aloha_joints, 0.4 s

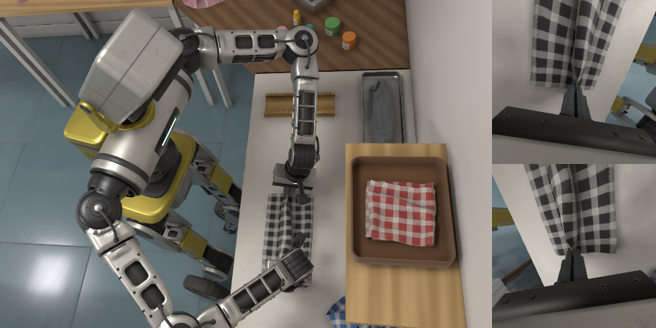R joints 63 36 -86 90 81 -88 -50, 393 -163 39, -27 -1 -96, 93 24 -26, 2. L joints 74 32 -105 103 86 -68 -4, 332 80 39, -24 -12 -96, -93 -24 26, 2. Torso joints 445. Base. Camera 592 -376 1222, -30 38 -88, 92 34 -17
[1.285, 0.557, -1.830, 1.802, 1.509, -1.191, -0.077, 0.02, 1.103, 0.634, -1.504, 1.575, 1.410, -1.527, -0.873, 0.02, 0.445, 0.000, 0.000, 0.000]

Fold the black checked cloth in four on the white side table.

[1.281, 0.537, -1.882, 1.865, 1.315, -1.165, 0.070, 0.02, 1.062, 0.694, -1.519, 1.688, 1.273, -1.409, -0.809, 0.02, 0.445, 0.000, 0.000, 0.000]
